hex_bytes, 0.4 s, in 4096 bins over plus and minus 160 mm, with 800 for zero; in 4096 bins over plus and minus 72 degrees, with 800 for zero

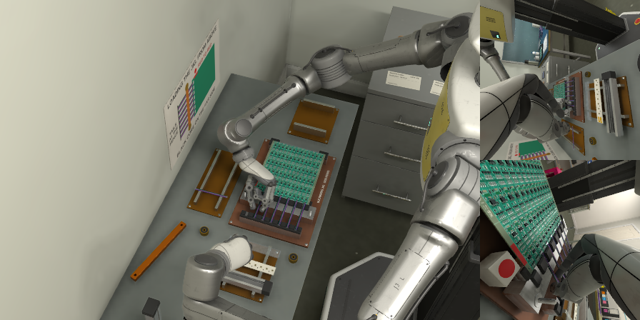R 74 1422 1001, -15 81 -57, 95 -5 -32, 3, tips 16 37 134, 17 64 136, 7 47 80, -11 43 71. L -14 1255 744, -28 76 58, -90 0 -43, 2, tips 16 -37 134, 17 -65 135, 7 -47 80, -11 -43 71. Base. Camera 1465, 1 77 64, 100 -1 0

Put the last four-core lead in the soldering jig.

70A79D69E87182A8F1F9B800800800800800800800800800800800800800800800800800800F96800800800800800800800800800800800800800800800
